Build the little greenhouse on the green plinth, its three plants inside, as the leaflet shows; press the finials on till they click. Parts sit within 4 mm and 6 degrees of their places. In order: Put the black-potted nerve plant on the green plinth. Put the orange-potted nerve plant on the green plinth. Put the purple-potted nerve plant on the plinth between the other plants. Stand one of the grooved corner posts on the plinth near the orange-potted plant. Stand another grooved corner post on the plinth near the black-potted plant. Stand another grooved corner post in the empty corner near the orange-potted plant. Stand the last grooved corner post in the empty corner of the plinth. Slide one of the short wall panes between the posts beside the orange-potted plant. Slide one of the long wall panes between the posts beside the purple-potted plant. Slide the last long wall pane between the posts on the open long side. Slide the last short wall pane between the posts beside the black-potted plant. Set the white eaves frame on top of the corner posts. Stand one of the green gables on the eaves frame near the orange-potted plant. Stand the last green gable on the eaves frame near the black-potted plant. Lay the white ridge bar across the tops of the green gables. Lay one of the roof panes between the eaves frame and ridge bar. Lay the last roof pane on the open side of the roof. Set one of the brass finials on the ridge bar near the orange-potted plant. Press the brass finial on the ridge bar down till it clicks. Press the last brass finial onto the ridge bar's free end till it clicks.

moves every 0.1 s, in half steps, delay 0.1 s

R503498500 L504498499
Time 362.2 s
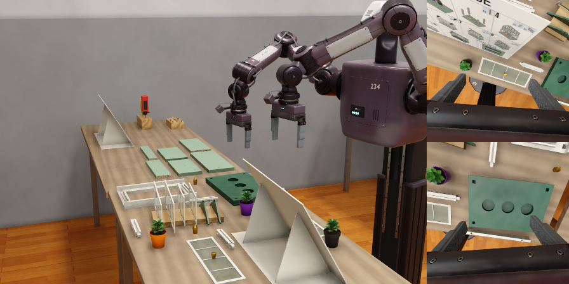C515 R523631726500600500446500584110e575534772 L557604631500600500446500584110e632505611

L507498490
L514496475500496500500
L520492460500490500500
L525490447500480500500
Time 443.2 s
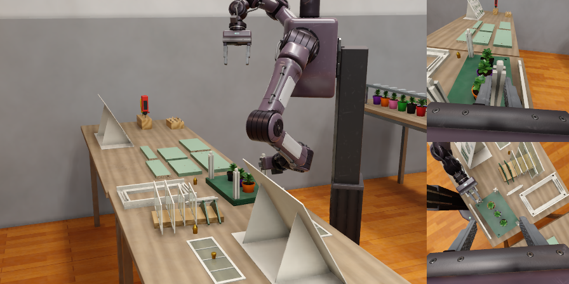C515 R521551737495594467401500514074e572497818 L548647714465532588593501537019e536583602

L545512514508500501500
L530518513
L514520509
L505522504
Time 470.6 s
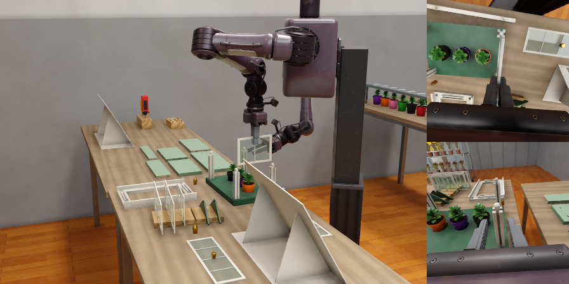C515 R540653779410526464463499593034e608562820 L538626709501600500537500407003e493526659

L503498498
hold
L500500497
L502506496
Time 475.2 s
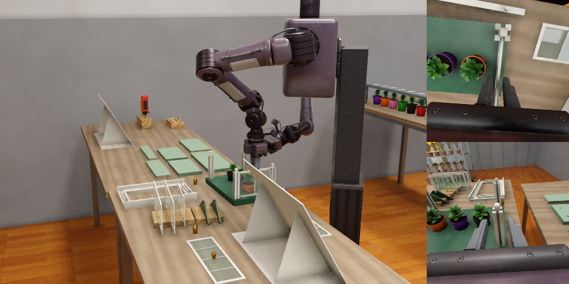C515 R540653779410526464463499593034e608562820 L539654708500600500537500407016e496544664

L487454490500498500500
L471460481500492500503
L450468470500482500500
L433478460500474500506
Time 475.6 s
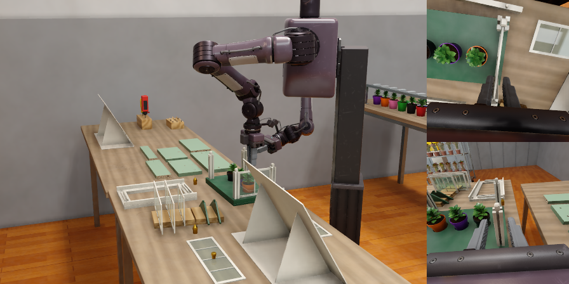C515 R540653779410526464463499593034e608562820 L534645706500600500542500409016e493537659

L428486456500468500500e492470429
L426492457500464500504
L428496459500462500500
L426498457500464500500
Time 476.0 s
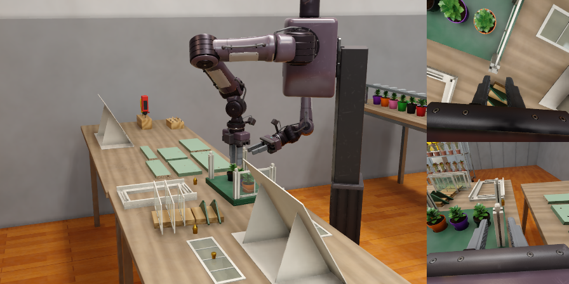C515 R540653779410526464463499593034e608562820 L517642696500600500563500423026e492531643

L426498457500464500500
L428500456500464500500
L426502457501464502500
L426504457501464502500
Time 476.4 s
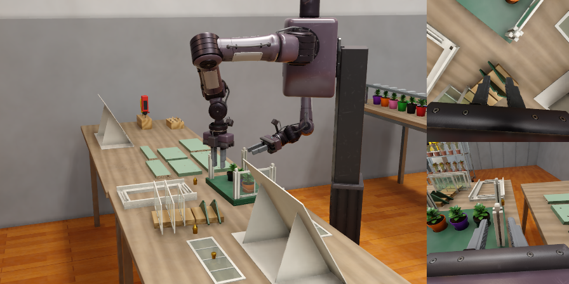C515 R540653779410526464463499593034e608562820 L498642686500600500584500446026e494529626

L426504457500464500500e514516458
L428506456500464500500
L428506456500464500500
L429506458500464500500
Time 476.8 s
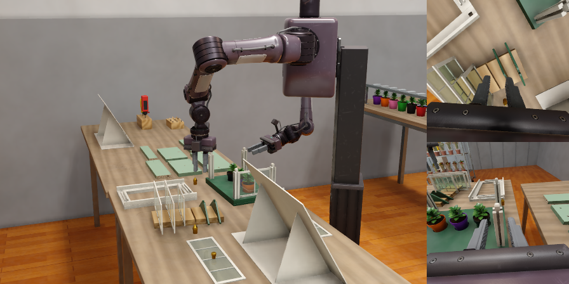C515 R540653779410526464463499593034e608562820 L484643678500600500595500469026e496532619

L428506459498462501500
L426508457498464501500
L429508458500464500500
L432508458501466502500
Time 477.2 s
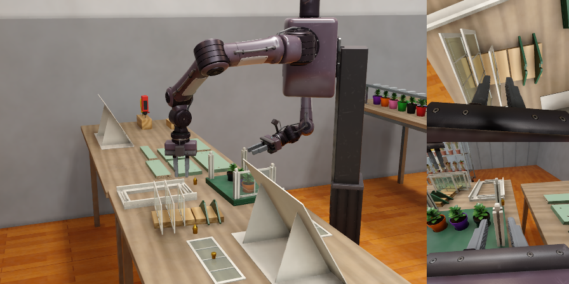C515 R540653779410526464463499593034e608562820 L467645669501600500600499497026e497533616

L433506460501470502500
L438508464500476500500e494506519
L449508471500484500500
L461508477500492503500
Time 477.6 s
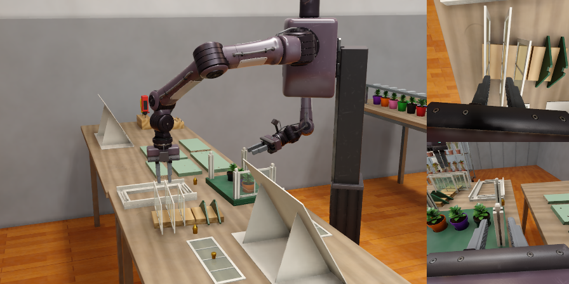C515 R540653779410526464463499593034e608562820 L452647661501600500598499518026e497535618

L479514485
L492516493
L500510497500500500500
hold
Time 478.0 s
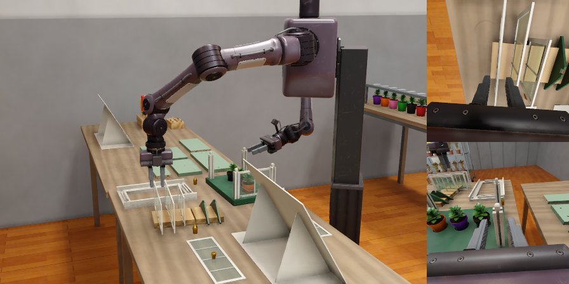C515 R540653779410526464463499593034e608562820 L448650659500600500598500520026e496538621

L503500500
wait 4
L502498499
hold
hold
L502514499
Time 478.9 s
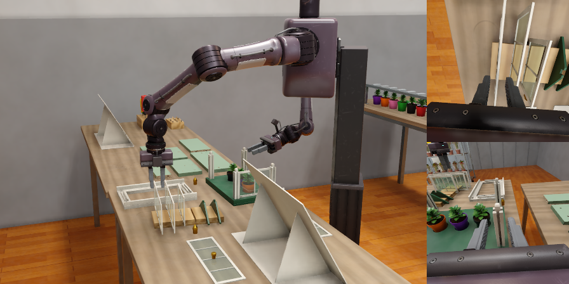C515 R540653779410526464463499593034e608562820 L448651659500600500598500520026e496538621

L501528502
L501532502
L500528500
L503528498
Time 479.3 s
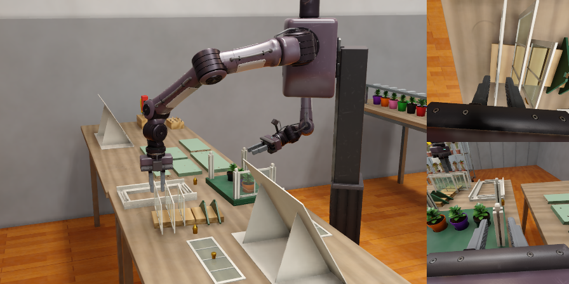C515 R540653779410526464463499593034e608562820 L447656660500600500598500520026e496541623

L503524498
L502520499
L502516499
L502508499
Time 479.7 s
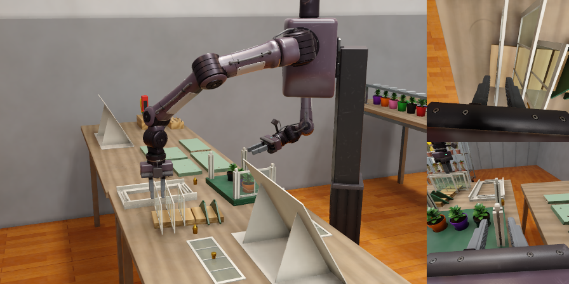C515 R540653779410526464463499593034e608562820 L447662660500600500598500520026e496546626

L502502499
hold
L503498498500500500474
hold
hold
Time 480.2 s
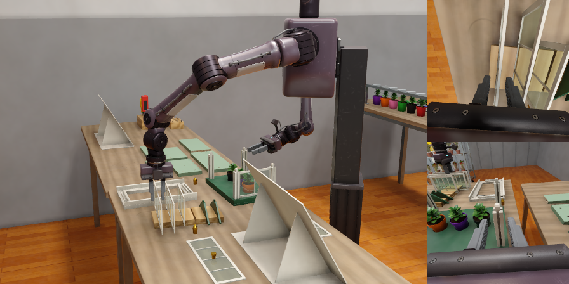C515 R540653779410526464463499593034e608562820 L448663660500600500598500520026e496546626

hold
hold
hold
hold
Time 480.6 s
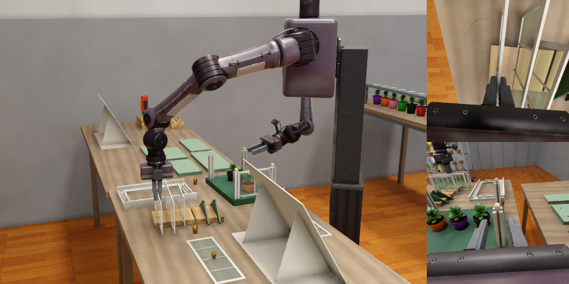C515 R540653779410526464463499593034e608562820 L447663660500600500598500520003e496546626

hold
L502494499
L502482499
L502468499
L502460496
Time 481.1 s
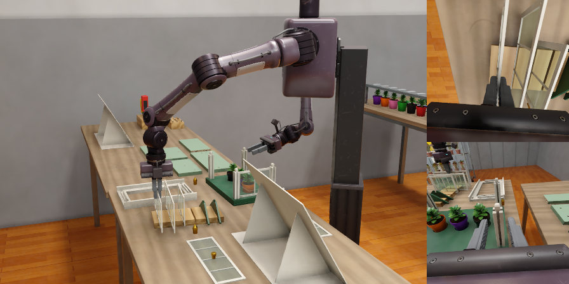C515 R540653779410526464463499593034e608562820 L447660660500600500598500520003e496545625

L501446504e495466494
L501430514
L503418528
L509412546500498500500
